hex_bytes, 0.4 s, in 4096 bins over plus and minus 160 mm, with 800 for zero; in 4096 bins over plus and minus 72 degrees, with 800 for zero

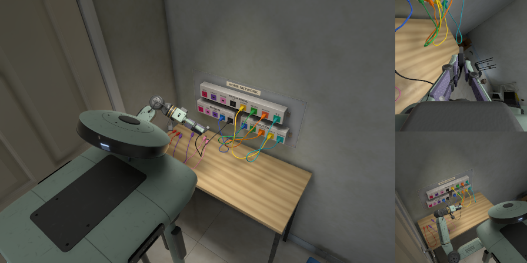R -36 808 957, 82 44 -37, 9 -73 -67, 12. Base. Camera 1123, -4 65 76, 100 6 0

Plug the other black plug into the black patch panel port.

C3166F85A64A8CB56AFFF800800800
